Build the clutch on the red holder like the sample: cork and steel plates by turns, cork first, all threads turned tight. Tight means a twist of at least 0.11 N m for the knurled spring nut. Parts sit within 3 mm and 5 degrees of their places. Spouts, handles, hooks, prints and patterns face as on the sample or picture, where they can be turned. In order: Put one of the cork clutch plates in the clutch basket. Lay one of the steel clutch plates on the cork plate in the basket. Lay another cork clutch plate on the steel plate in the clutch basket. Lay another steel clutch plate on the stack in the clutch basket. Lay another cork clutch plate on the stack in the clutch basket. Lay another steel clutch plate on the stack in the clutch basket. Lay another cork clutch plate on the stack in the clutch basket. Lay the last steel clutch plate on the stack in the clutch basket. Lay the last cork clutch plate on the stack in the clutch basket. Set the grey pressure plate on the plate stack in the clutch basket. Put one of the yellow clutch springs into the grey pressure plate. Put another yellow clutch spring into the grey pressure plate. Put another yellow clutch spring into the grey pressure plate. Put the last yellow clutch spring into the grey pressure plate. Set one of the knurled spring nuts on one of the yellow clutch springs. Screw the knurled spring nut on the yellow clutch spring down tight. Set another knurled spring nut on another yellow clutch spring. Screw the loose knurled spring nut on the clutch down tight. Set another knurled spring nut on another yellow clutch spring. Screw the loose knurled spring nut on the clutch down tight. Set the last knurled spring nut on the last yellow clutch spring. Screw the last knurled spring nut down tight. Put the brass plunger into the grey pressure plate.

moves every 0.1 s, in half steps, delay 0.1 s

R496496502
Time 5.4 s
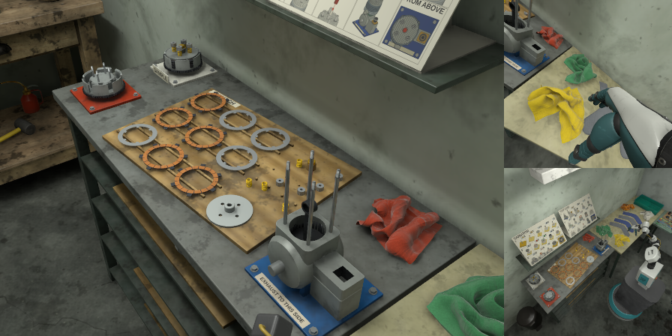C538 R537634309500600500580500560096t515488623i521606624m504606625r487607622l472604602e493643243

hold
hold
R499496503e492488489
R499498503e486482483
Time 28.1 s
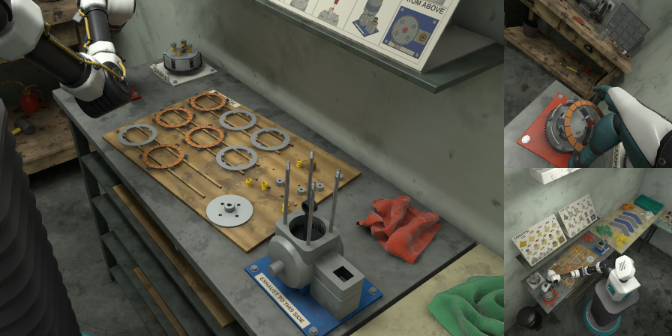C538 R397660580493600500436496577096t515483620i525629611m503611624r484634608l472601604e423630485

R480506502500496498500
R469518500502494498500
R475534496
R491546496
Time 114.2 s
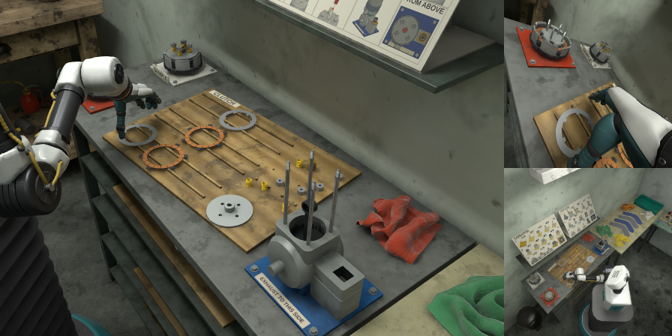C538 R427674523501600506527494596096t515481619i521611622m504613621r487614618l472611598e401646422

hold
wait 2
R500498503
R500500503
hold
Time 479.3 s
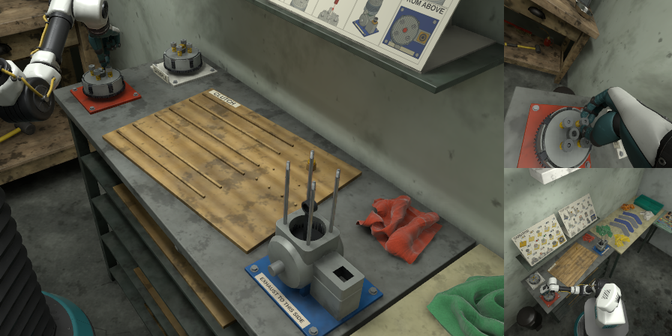C538 R395664586500600500508500600009t513534624i523559625m506557624r491540560l479540554e369642491

R494496502500608500500t507517494r500501498l500501498
R494494502500608500500
R494496502499610498500
R495496503499610498500r499501499l500501499
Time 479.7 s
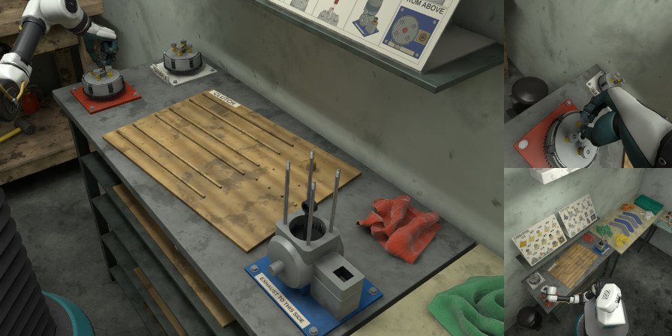C538 R394664586499600500568500573009t513535624i523559625m506557624r490541558l478541552e356641496

R495494503500610500500
R495494503500610500500
R496494505500610500500m500494497r500501499
R498494504500610500500
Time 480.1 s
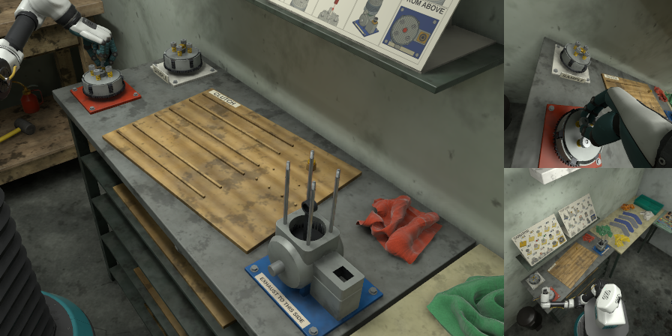C538 R394664586499600501600501504009t514535624i523560625m506557624r490542557l478542551e350633509

R498494504500602500500
R498494501497566499500
R498494501497528499500
R500494500500506500500
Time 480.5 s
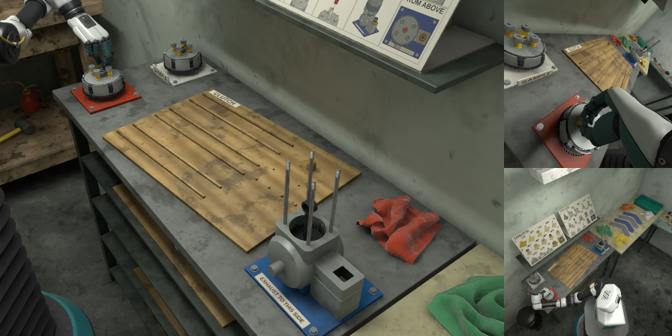C538 R394664586500600500581500442009t514535624i523560625m506558624r490543556l478542551e354620523

hold
hold
R499494503500496500500t505512497i499492498m500496498
R499492503500490500500t501504499i500497499m500499499
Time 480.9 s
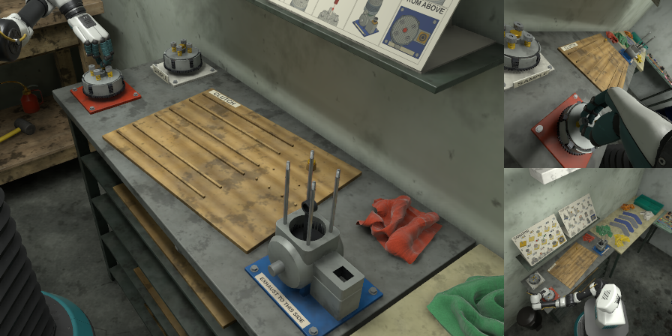C538 R394664586500600500580500440009t514535624i523560625m506557624r490543556l478542551e354619524

R499488503500478500500t500499500i500501500m500501500
R499484503501462502500t499497500i500503500m500503500
R498484501503432500500
R497490500502406499500
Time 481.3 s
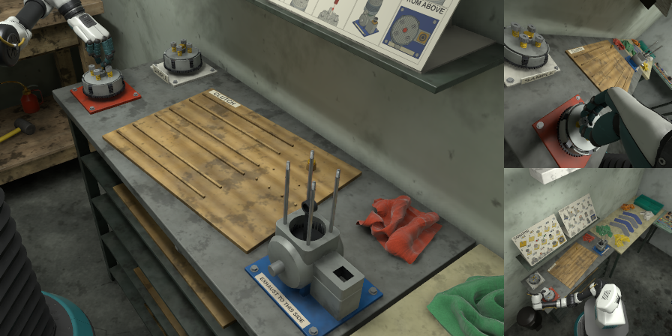C538 R394663587500600500588500452013t514533624i524562626m506560624r490543556l478542551e353622521

R497498495499394498500
R498496497501392497500
R499496498502392499500
R499498498502390499500t501499500m500502501r500498503l500500502
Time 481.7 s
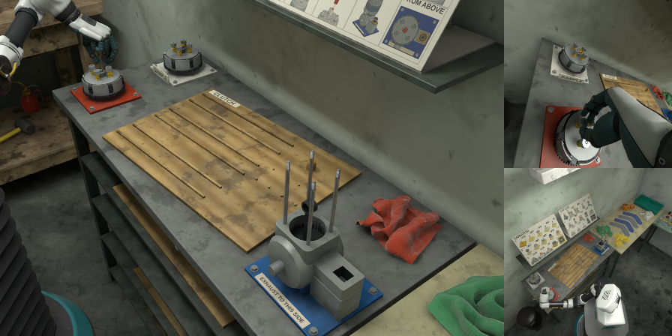C538 R394662587500600500595500530015t513532624i524563626m506560624r490543556l478542551e351637503

R499496498501390497500r500498506l501498505
R499496498501392497500m500502501r500498506l500499503
R499496498500394500500m500502501r500500503l501498505
R498498497500392500500r500500502l500499504
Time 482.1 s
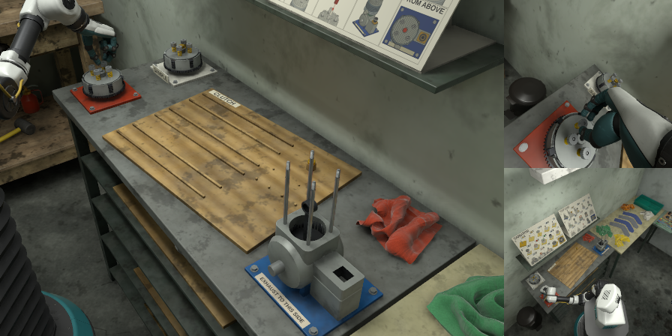C538 R394662587501600500556499583017t514531624i524563626m506562625r490540561l478540555e359641495

R496498498500390500500t501499500r500500502l501499503
R497498500498392501500r500500502l500500502
R499496498498392501500r500500502
R499496498498392501500r500500502
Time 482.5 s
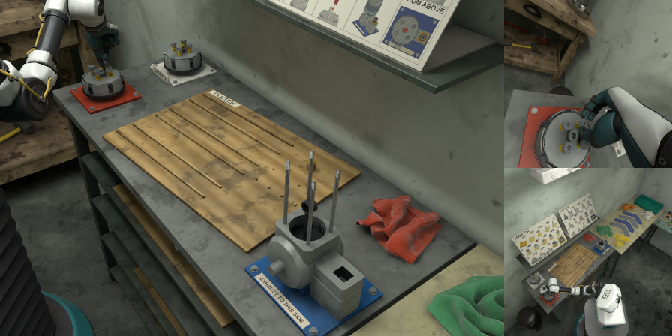C538 R394662587501600500482500598018t515530624i524563626m506564625r490540564l479539559e378639492

R499496498498392501500r500500502
R500496500498390501500
R499496498498390501500
R497496499498396501500
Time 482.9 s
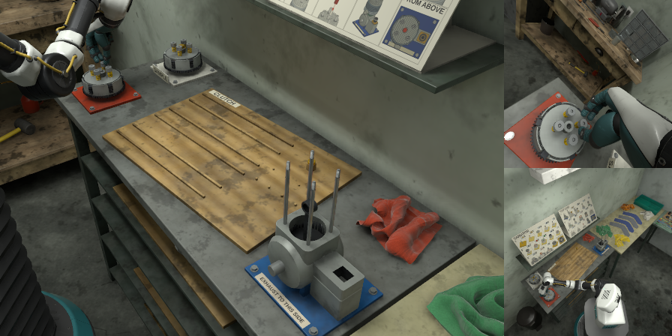C538 R394663587501600500418501557019t515530624i524563626m506564625r490540566l478539559e389629503

R496500498501418502500
R496504498501446502500
R498504494500472500500
hold
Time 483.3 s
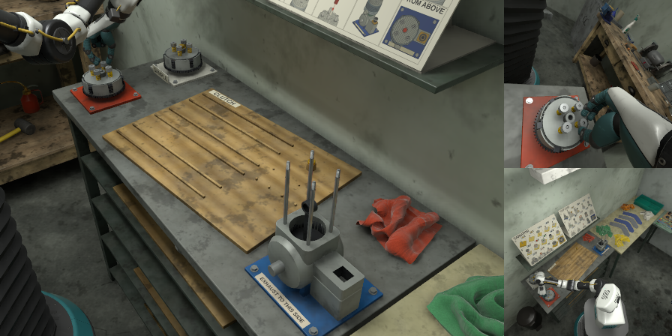C538 R394664587500600501400500502019t515530624i524563626m506564625r490540566l478539559e386617518

hold
hold
R497496500499504498500t500504501i500494500m500495500
R497496500499512498500
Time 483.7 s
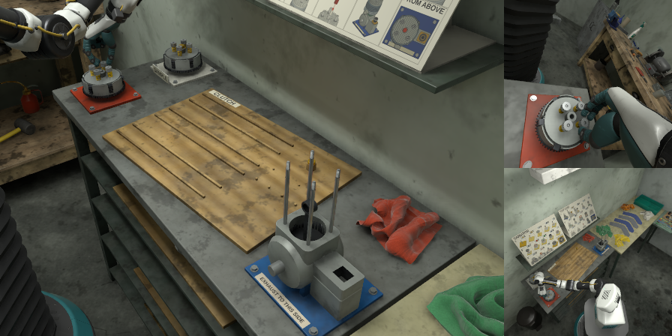C538 R394664587500600500400500498019t515530624i524563626m506564625r490540566l478539559e385616519

R499498498500538500500t499500500m500495500
R498498497500564500500t500504498i499499499m500499499
R498498497500588500500t501510496i499497498m500498498r500500497l501500498
R498496497503602500500t502517495i498494497m500495497
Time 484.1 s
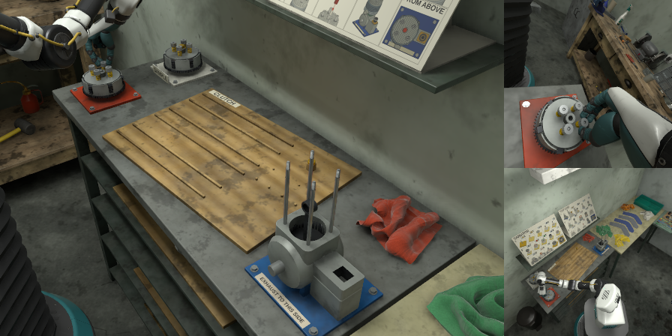C538 R394664587500600500403500523013t515531625i524558626m506559625r490540566l478539559e387622513

R496496498503608500500t503517495i499492497m500495497r500500497l501500497
R494496499501608502500t503516495i498491497m500494497r500500497
R496496501500608500500t503516495i498490497m500493497r500500497l501500498
R496496501500608500500i498491497r500500497l500500498
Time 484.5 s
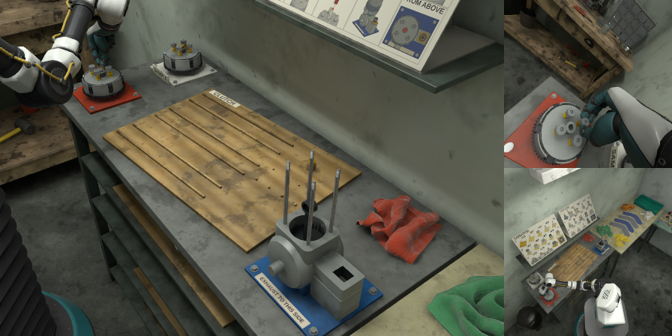C538 R394664587500600500452500588009t514534624i524558625m506558624r490540562l479539556e383637493

R496496501500610500500r500500497l500500498
R496496501500608500500
R496496501500608500500t504517495m499493497r500501497l500501498
R496496501499610498500
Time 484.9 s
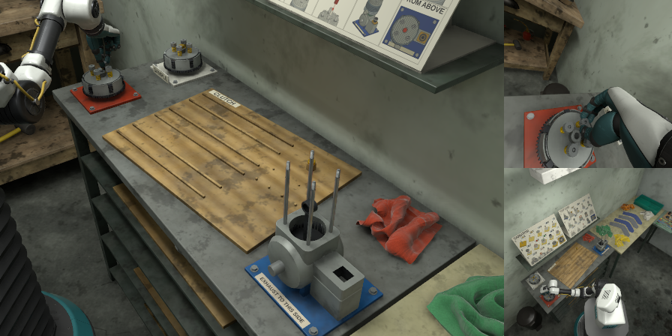C538 R394664587499600500517500598009t514534624i524557625m507558624r490540559l479540554e369642491

R496496501497608500500
R496496501497608500500r500501499l500501498
R496496501497610500500
R496496501499610498500
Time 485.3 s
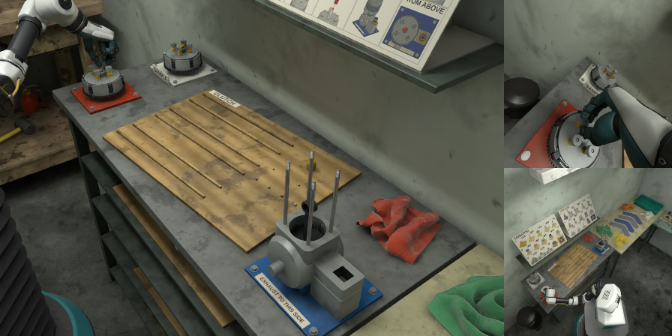C538 R394664587499600501581500558009t514534624i524558625m506558624r490541557l478541552e353640498

R496496501499610498500t504516494r499501499
R496496501498610501500
R496496501498610501500
R497496500498602501500
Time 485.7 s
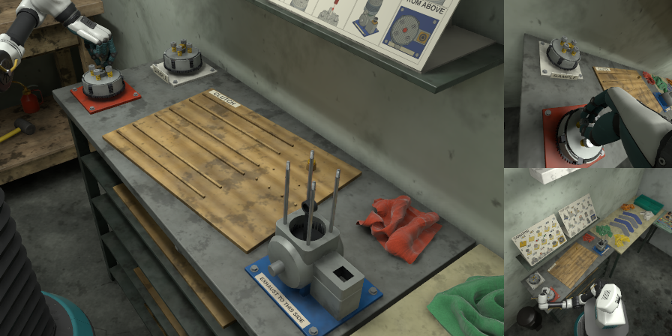C538 R394664587500600502597501475008t514535624i524558625m506558624r490542556l478541551e352626517

R497494500497564500500
R497494500496528501500
R496494498498506501500
Rt505515495m500492496r500501499
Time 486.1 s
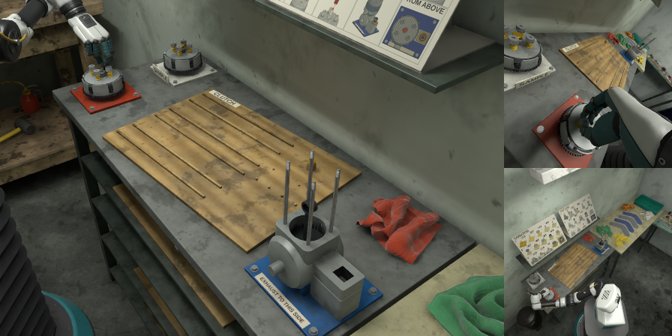C538 R394664587501600500580500440008t514535624i524558625m506558624r490542556l478541551e354619524

hold
Rt504509497i499493497m500494497
hold
R497494499500498500500t501505499i499496499m500497499
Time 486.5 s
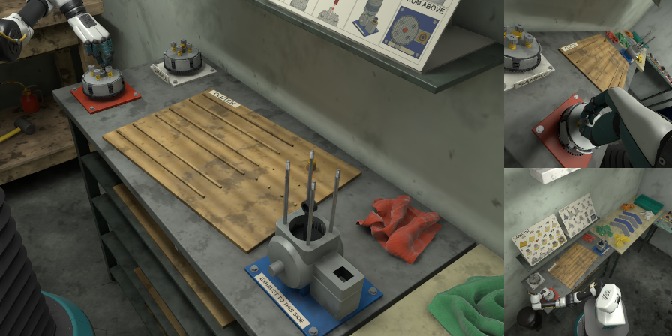C538 R394664587500600500580500440009t516534624i524558625m506558624r490543556l478541551e354619524

R497494499500494500500t499500500i499500500m500500501
R497492500500484500500t499498500i499502500m500502500
R497490500500472500500t500497500i500503500m500503500
R497490500500448500500
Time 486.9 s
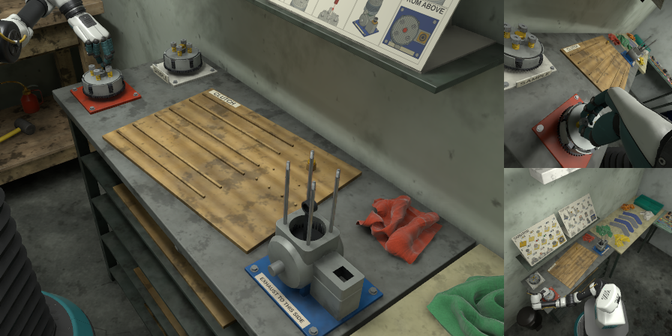C538 R394664587500600500583500444012t515533624i524560626m506559625r490543556l478541551e354621523

R497492499500416500500t500499500
R498498497500396500500m500501499
R498498497502388499500
R499496496501386497500
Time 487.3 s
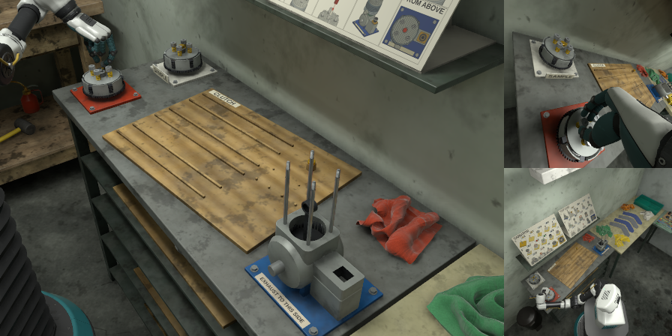C538 R394663587499600500600501494016t515531624i524562626m506561625r490543556l478541551e351631512

R499496498501386497500
R499498498499386498500i500501500m500500501r500498504l500500502
R499498498500388500500t500499500m500501501r500499504l500499503
R499496498500386500500r500498507l501498506
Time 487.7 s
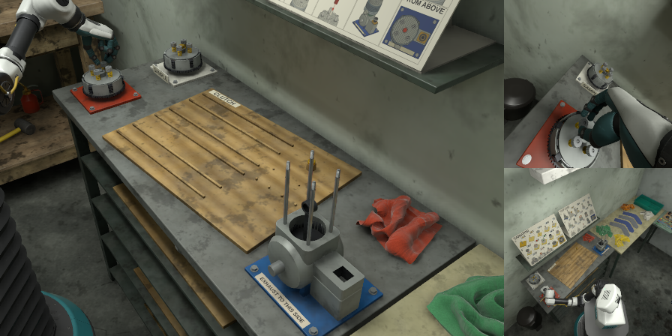C538 R394663587500600500573500568016t515531624i524562626m506562624r490542556l478541551e355640497

R497496500500386500500i500501500r500499505l500499503
R497496500500386500500r500500504
R496498498501386502500r500500502l500500502
R498498497499386503500r500500502
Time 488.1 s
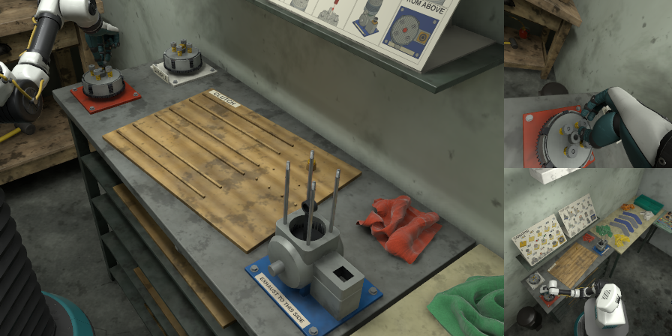C538 R394663587501600500500500600018t515530624i524564626m506563625r490541563l478540556e373641492

R499498498498386501500
R500496500498386501500r500500502l501500502
R499494498498386501500
R499496498498400501500
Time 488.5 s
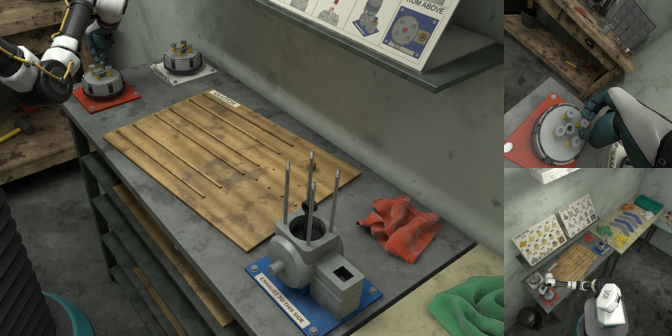C538 R394663587501600500428500569019t515530624i524564626m506563625r490541565l478540558e388632499

R496502498499428503500
R498506497500458500500
R498502497500484500500
hold
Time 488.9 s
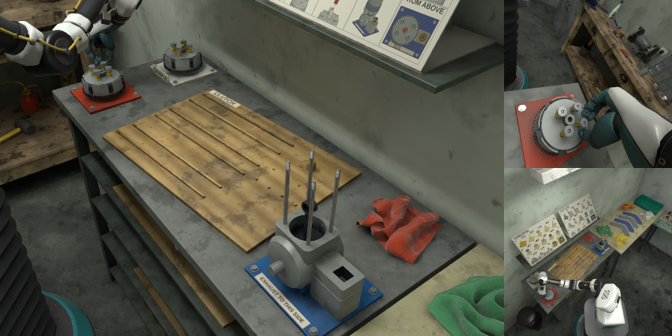C538 R394664587500600501402500522019t515529624i524564626m506563625r490541566l479540559e388622513

R498496497500500500500
hold
hold
R497496500500504500500t500505500i500494500m500496500
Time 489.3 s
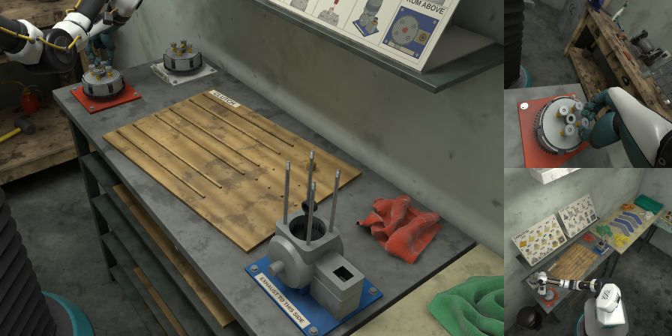C538 R394664587500600501402500520019t515529624i524564626m506563625r490541566l479540559e387622513

R497496499500512500500
R498496497500538500500t500499500m500496500
R498496497500564500500t500503499i499499499m500501500
R498498497500588500500t501510497i499497498m500498499r500500498l500500499
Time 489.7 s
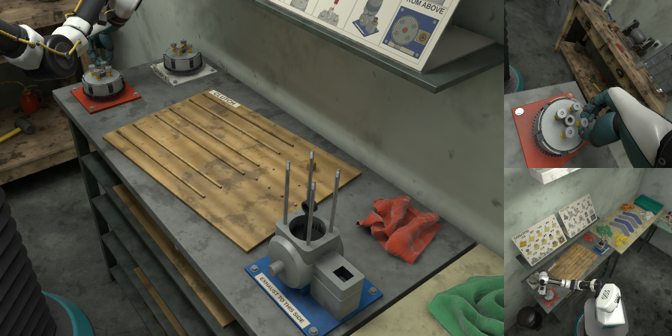C538 R394664587500600500407500538014t515530625i524558626m506559625r490541566l479540559e388624510

R498498497500602500500t502517495i499494497m500495497r500500497l500500497
R496496498500608500500t502513496i499494498m500495498
R496496501501608502500t502513496i499493498r500500497
R496496501501608502500t503514496i498492498m500495498r500500497l501501498
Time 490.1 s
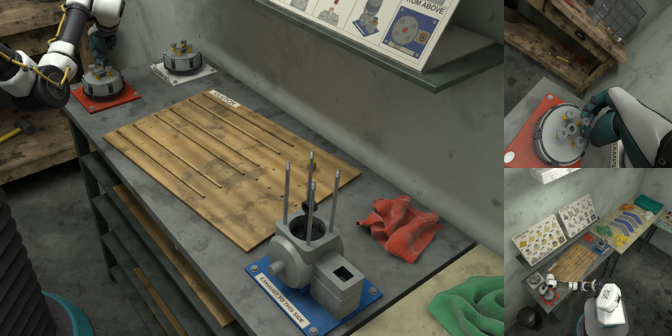C538 R394664587500600500464500593009t514534624i524558625m506559624r490541563l479540556e383638492

R496496501500610500500t503515495i498492497m500494497l501501498
R496496501499610498500t504516495i498491497m499493497r500500497l501501498
R496496501499610498500l500500498
R496496501499608498500
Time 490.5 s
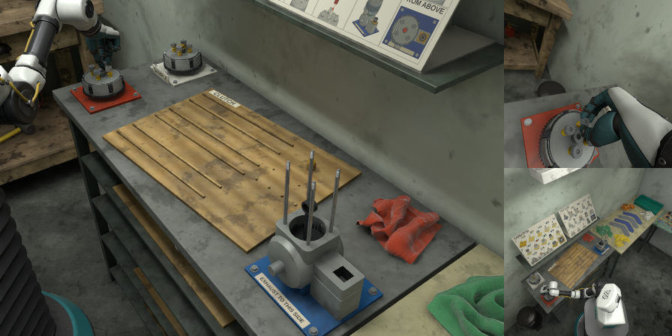C538 R394664586499600501530500595009t513534624i524557625m506558624r490541560l479541554e368642491

R497496502499610498500t504516495r500501497l500500498
R498496501497608500500
R497496500497610500500
R497496500497610500500t505516494r500501498l500501499
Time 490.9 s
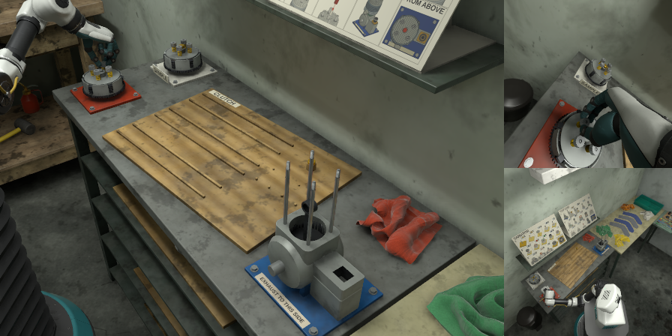C538 R394664587499600501588500547008t514534624i524557625m505558624r490541557l479541552e353639499

R497496499499604498500
R497494499499568498500
hold
hold
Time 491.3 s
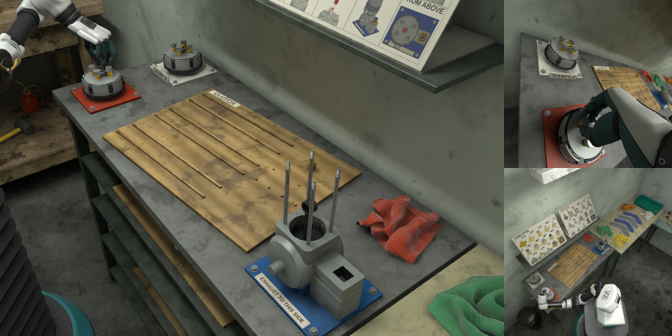C538 R394664587500600501599500490008t514534623i524557625m505558624r490542556l478542551e351631512

hold
Rt503511497i498493497m501496498r499501499
Rt502507498i499495498m500497499r500501500
R497496499500496500500t500502500i500499500m500499500r501500500
R497494499500488500500t500499500i500501500m499501500r500499500
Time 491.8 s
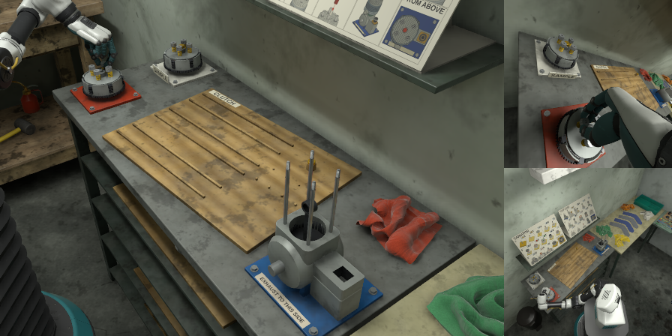C538 R394664587500600500600500490009t514534624i524558625m506558624r490543556l478542551e351631512

R497488500500476500500t500497500i500503500m500503500
R497486500500458500500
R496490498500428500500
R498496497500406500500t500500499
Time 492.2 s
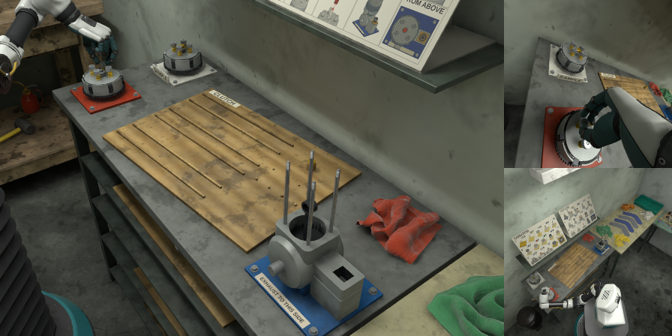C538 R394663587500600500598500522015t514531624i524561625m506561625r490542556l478542551e350635506

R499496496500396500500t501501500i500502500r500500501l500500501
R501496497502394499500t501500500m500501500r500500503l500500502
R499498498502392499500i500502500r500499504l500499503
R497498499502400499500m501502500r500499507l501498506
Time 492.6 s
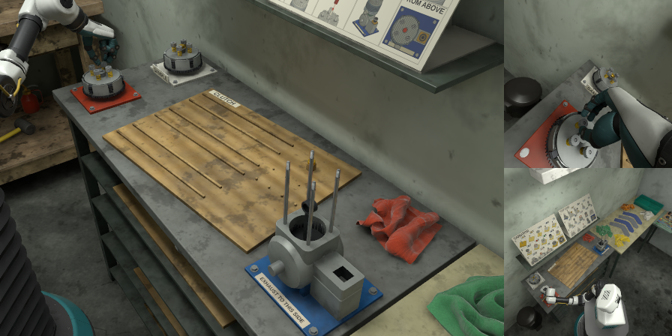C538 R394663587500600500564500577016t515531624i524562625m506562625r490542558l478542552e356640497

R496502498500424500500
R496506498500450500500t500499501r500499504l500500503
R496506498m500500501r500500502l500500502
R497502499500494500500r500500502
